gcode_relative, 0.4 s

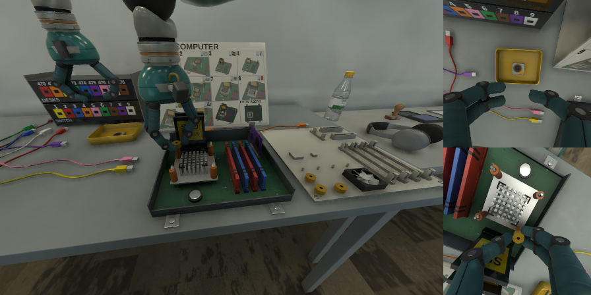R 485 45 72, 1 0 -100, -48 88 -1, 14, tips 0 -16 145, 12 14 147, -12 15 147. L 647 263 126, 9 1 -100, 6 -100 -1, 33, tips 0 26 130, 12 -24 131, -12 -25 131. Base. Head -8 33. Camera 196 -12 235, 83 -12 -54, -14 -99 0

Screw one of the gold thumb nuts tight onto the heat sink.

T1 G91 G1 X-1.4 Y-0.2 Z0.0 A0.3 B0.1 C-46.4 S0.0
T1 M100 (thumb) 0.0 12.9 -6.0
T1 M100 (index) 0.0 -12.3 -4.9
T1 M100 (middle) 0.0 -12.5 -4.2
T2 G91 G1 X0.0 Y0.0 Z0.0 A0.0 B0.0 C0.0 S33.3
